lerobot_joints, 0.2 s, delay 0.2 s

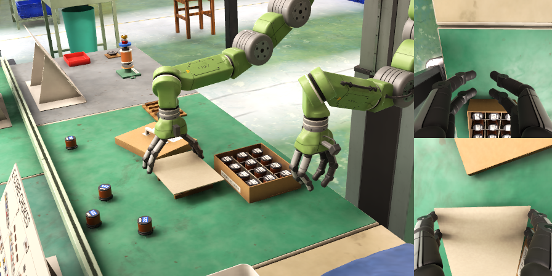R joints 1 38 7 44 146 108 -28, 635 -205 41, 0 0 -100, -99 12 0, 126, tips 18 -84 140, 18 84 141, -18 84 140, -18 -84 140. L joints 1 -14 47 77 124 143 -67, 462 204 98, 0 0 -100, 98 -18 0, 24, tips 19 20 146, 18 -20 147, -18 -20 146, -18 20 146. Torso joints 777. Base. Camera 1313 1032 779, -49 -76 -43, -83 56 -5
{"right_j1.pos": 0.8, "right_j2.pos": 37.8, "right_j3.pos": 7.2, "right_j4.pos": 43.9, "right_j5.pos": 145.9, "right_j6.pos": 107.6, "right_j7.pos": -28.4, "right_grip.pos": 100, "right_thumb_x.pos": 18.0, "right_thumb_y.pos": -84.0, "right_thumb_z.pos": 140.4, "right_index_x.pos": 18.4, "right_index_y.pos": 84.0, "right_index_z.pos": 140.5, "right_middle_x.pos": -18.4, "right_middle_y.pos": 83.7, "right_middle_z.pos": 140.4, "right_ring_x.pos": -18.4, "right_ring_y.pos": -84.3, "right_ring_z.pos": 140.2, "left_j1.pos": 1.0, "left_j2.pos": -13.9, "left_j3.pos": 46.8, "left_j4.pos": 77.5, "left_j5.pos": 123.7, "left_j6.pos": 143.0, "left_j7.pos": -67.4, "left_grip.pos": 19, "left_thumb_x.pos": 18.9, "left_thumb_y.pos": 19.7, "left_thumb_z.pos": 146.5, "left_index_x.pos": 18.4, "left_index_y.pos": -20.0, "left_index_z.pos": 146.9, "left_middle_x.pos": -18.4, "left_middle_y.pos": -19.6, "left_middle_z.pos": 146.4, "left_ring_x.pos": -18.4, "left_ring_y.pos": 19.8, "left_ring_z.pos": 146.2, "t1.pos": 776.6, "forward.pos": 0.0, "left.pos": 0.0, "turn_left.pos": 0.0}

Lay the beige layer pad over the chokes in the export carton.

{"right_j1.pos": -3.2, "right_j2.pos": 17.7, "right_j3.pos": 22.3, "right_j4.pos": 62.4, "right_j5.pos": 134.0, "right_j6.pos": 128.6, "right_j7.pos": -35.1, "right_grip.pos": 100, "right_thumb_x.pos": 18.1, "right_thumb_y.pos": -70.9, "right_thumb_z.pos": 146.0, "right_index_x.pos": 18.4, "right_index_y.pos": 61.5, "right_index_z.pos": 148.8, "right_middle_x.pos": -18.4, "right_middle_y.pos": 62.1, "right_middle_z.pos": 148.5, "right_ring_x.pos": -18.4, "right_ring_y.pos": -62.3, "right_ring_z.pos": 148.8, "left_j1.pos": 1.0, "left_j2.pos": -13.9, "left_j3.pos": 46.8, "left_j4.pos": 77.5, "left_j5.pos": 123.7, "left_j6.pos": 143.0, "left_j7.pos": -67.4, "left_grip.pos": 19, "left_thumb_x.pos": 18.9, "left_thumb_y.pos": 19.7, "left_thumb_z.pos": 146.5, "left_index_x.pos": 18.4, "left_index_y.pos": -19.4, "left_index_z.pos": 147.2, "left_middle_x.pos": -18.4, "left_middle_y.pos": -19.3, "left_middle_z.pos": 145.7, "left_ring_x.pos": -18.4, "left_ring_y.pos": 19.9, "left_ring_z.pos": 146.1, "t1.pos": 776.6, "forward.pos": 0.0, "left.pos": 0.0, "turn_left.pos": 0.0}
